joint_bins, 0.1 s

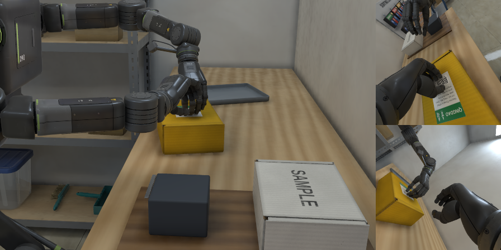R joints 54 60 -55 85 -18 46 73, 550 -214 987, 47 66 -59, 6 64 77, 19, tips 15 29 124, 21 63 125, 4 64 125, -12 64 122, -27 67 110. L joints 95 18 -100 73 -67 49 148, 544 -31 919, 0 0 -100, -20 98 0, 19, tips 15 -30 124, 21 -64 125, 4 -63 125, -12 -65 122, -28 -67 109. Torso joints 270. Base. Camera 590 -1313 1302, -3 95 -32, 100 3 1

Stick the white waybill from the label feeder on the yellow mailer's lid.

128 128 128 129 128 128 128 111 128 125 128 128 131 128 128 131 128 128 130 128 128 130 128 132 132 130 133 130 130 130 116 128 133 128 128 124 128 128 123 128 128 126 128 128 125 128 128 128 128 128
